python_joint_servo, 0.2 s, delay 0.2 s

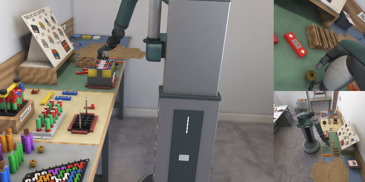R joints -50 58 98 -14 0, 433 467 857, 0 0 -100, 64 77 0, 20, tips 15 23 124, 15 71 126, 6 43 74. Torso joints 746. Base. Camera -1415 192 1431, 93 3 -37, 5 -100 4
arm.servo_j([-0.871, 1.019, 1.714, -0.238, -0.002])
arm.gripper.move(0.020)
arm.move_thumb(0.015, 0.023, 0.124)
arm.move_index(0.015, 0.071, 0.126)
arm.move_middle(0.006, 0.043, 0.074)
torso.move(0.746)
base.move(0.000, 0.000, 0.000)

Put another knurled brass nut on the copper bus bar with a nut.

arm.servo_j([-0.874, 1.057, 1.697, -0.259, -0.007])
arm.move_thumb(0.015, 0.022, 0.124)
